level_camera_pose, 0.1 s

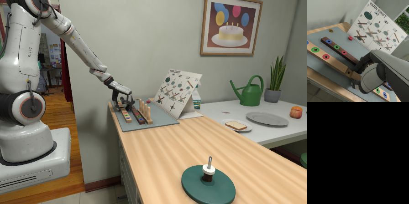R -196 335 994, 0 100 0, 94 0 35, 33, tips 21 40 177, 33 93 178, 9 94 178, -14 57 94, -30 55 85. Base. Camera 367, 0 28 96, 100 -1 0
R451584499500600500594500535033t500500500i500500500m500500500r500500500l500500500 B500500500

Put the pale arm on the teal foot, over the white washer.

R451584499500600500594500535025t500502500i500496500m500495500l501500499
